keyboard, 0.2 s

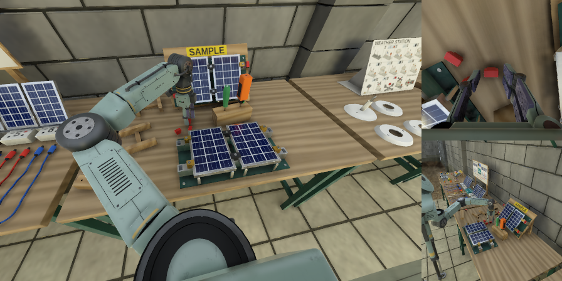R -110 448 541, 0 100 0, 22 0 97, 46. Base. Head -11 49. Camera 1339, 0 75 66, 100 0 0

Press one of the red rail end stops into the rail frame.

> f5 s1 x27
